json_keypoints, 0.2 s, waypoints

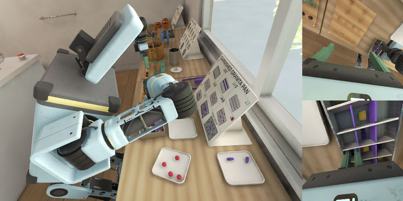R 375 75 26, 1 1 -100, -99 14 -1, 11. L 391 301 257, 1 0 -100, 0 -100 0, 110. Base. Camera 254 -605 659, 12 79 -60, 96 -24 -13
{"right": {"points": [374.3, 74.2, 146.2, 390.6, 73.1, 26.3, 359.6, 77.5, 26.2]}, "left": {"points": [390.3, 301.1, 376.9, 391.3, 236.3, 256.8, 391.3, 366.3, 257.0]}, "base": [0.0, 0.0, 0.000]}

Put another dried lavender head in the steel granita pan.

{"right": {"points": [374.2, 74.1, 145.9, 389.7, 73.2, 26.0, 360.5, 77.3, 25.8]}, "left": {"points": [390.3, 301.1, 376.8, 391.3, 236.3, 256.7, 391.2, 366.3, 256.9]}, "base": [0.1, 0.0, 0.000]}
